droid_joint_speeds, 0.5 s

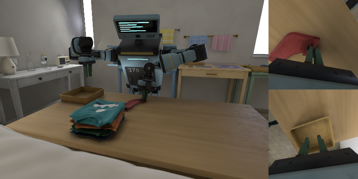R joints 129 47 -78 102 96 -105 -28, 516 -244 174, 0 -1 -100, 100 -10 0, 28. L joints 135 38 -112 122 85 -65 116, 447 123 19, 9 -13 -99, -53 83 -16, 6. Torso joints 301. Base. Camera 1383 342 354, -92 -28 -27, -29 96 0

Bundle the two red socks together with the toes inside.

[0.00, 0.00, 0.00, 0.00, 0.00, 0.00, 0.00, 0.74, 0.00, -0.01, 0.01, -0.01, 0.01, 0.00, 0.00, 0.94, 0.000, 0.000, 0.000, 0.000]
